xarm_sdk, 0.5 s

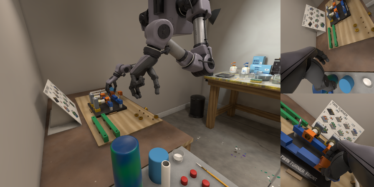R 357 -338 114, 4 -1 -100, 100 1 4, 26, tips 15 26 124, 22 68 125, 5 68 125, -12 43 56, -28 40 52. L 450 343 298, 4 38 -93, -52 80 30, 65, tips 15 -7 125, 24 -86 125, 5 -87 125, -11 -40 66, -27 -37 60. Base. Camera 728 750 466, -49 -81 -32, -84 53 -5
right.set_servo_cartesian([357.2, -338.0, 113.7, 177.7, 0.8, 90.7])
right.set_gripper_position(234)
right.move_thumb(15.2, 26.3, 124.2)
right.move_index(22.3, 67.8, 124.9)
right.move_middle(5.0, 67.6, 124.9)
right.move_ring(-11.8, 43.1, 56.2)
right.move_little(-27.8, 40.4, 51.5)
left.set_servo_cartesian([449.9, 342.6, 298.0, 162.0, 13.3, -151.2])
left.set_gripper_position(573)
left.move_thumb(15.1, -7.1, 124.6)
left.move_index(24.1, -86.5, 125.3)
left.move_middle(5.0, -87.3, 125.1)
left.move_ring(-11.3, -40.3, 66.0)
left.move_little(-27.0, -37.5, 59.5)
base.move(0.0, 0.0, 0.0)

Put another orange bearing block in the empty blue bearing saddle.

right.set_servo_cartesian([355.8, -337.4, 114.4, 177.7, 0.8, 90.7])
right.set_gripper_position(299)
right.move_thumb(15.1, 21.6, 124.3)
right.move_index(22.5, 72.0, 125.1)
right.move_middle(5.0, 71.8, 125.2)
right.move_ring(-11.8, 43.1, 57.3)
right.move_little(-27.6, 40.4, 51.4)
left.set_servo_cartesian([449.9, 342.8, 297.7, 162.0, 13.3, -151.2])
left.set_gripper_position(574)
left.move_thumb(15.3, -7.1, 124.5)
left.move_index(24.5, -86.3, 125.6)
left.move_middle(5.0, -87.8, 125.2)
left.move_ring(-11.3, -40.3, 65.3)
left.move_little(-27.1, -37.2, 59.8)
base.move(-0.1, 0.1, 0.0)
